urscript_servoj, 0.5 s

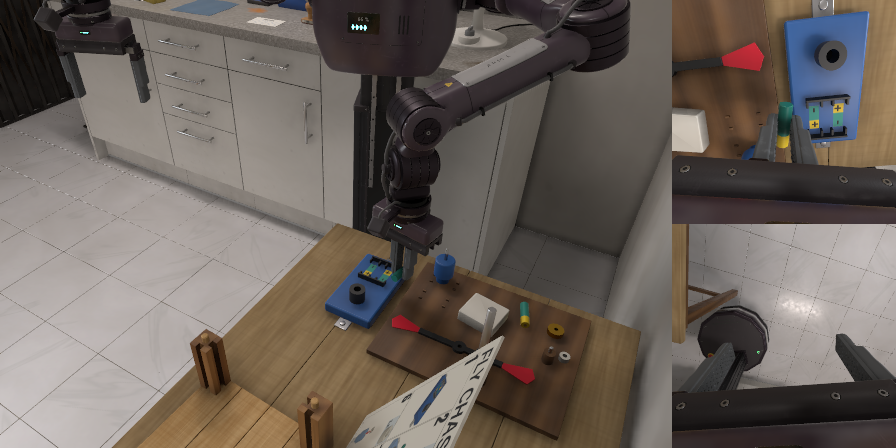R joints -7 131 6 106 -73 38 117, 414 -428 1125, 0 0 -100, 0 -100 0, 110. L joints 90 24 -109 89 -71 0 -57, 488 92 869, 0 0 -100, -53 -85 0, 13. Torso joints 754. Base. Camera 1183 109 1480, -79 -15 -60, -18 98 -1
servoj([-0.1306, 2.2854, 0.1029, 1.8492, -1.2756, 0.6567, 2.0376]) # right
rq_move(0) # right
servoj([1.5660, 0.4172, -1.8990, 1.5521, -1.2385, -0.0002, -0.9904]) # left
rq_move(225) # left
set_torso([0.754])
set_base([0.000, 0.000, 0.0000])

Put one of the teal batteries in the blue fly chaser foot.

servoj([-0.1316, 2.2862, 0.1048, 1.8499, -1.2751, 0.6566, 2.0398]) # right
servoj([1.5152, 0.3650, -1.8593, 1.5989, -1.2670, -0.0618, -0.7035]) # left
rq_move(255) # left
set_base([0.000, 0.000, -0.0002])
